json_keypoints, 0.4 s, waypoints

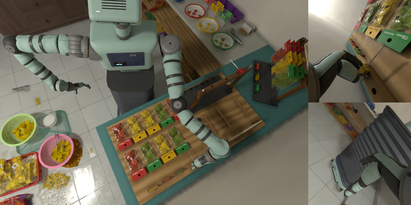R 63 -379 711, 1 0 -100, -50 87 -1, 81, tips 13 -10 103, 18 89 104, 3 90 105. L 649 351 835, 19 9 -98, -41 91 0, 19, tips 12 -24 104, 18 -55 106, 4 -56 105. Base. Camera 655 73 1749, -40 7 -91, 8 100 4
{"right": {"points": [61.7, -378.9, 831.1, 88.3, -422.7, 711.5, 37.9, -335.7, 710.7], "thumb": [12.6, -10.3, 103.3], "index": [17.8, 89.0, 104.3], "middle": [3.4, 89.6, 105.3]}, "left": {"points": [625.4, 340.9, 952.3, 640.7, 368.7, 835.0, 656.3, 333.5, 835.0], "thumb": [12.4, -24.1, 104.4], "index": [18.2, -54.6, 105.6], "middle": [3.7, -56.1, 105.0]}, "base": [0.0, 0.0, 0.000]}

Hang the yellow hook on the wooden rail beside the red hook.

{"right": {"points": [61.7, -378.6, 831.3, 88.3, -422.6, 711.7, 37.9, -335.5, 710.8]}, "left": {"points": [620.9, 348.3, 1003.4, 642.8, 369.3, 886.7, 652.6, 348.0, 887.1], "thumb": [13.4, -29.6, 103.4], "index": [18.0, -48.8, 104.1], "middle": [3.6, -54.4, 104.1]}, "base": [0.0, 0.1, 0.000]}
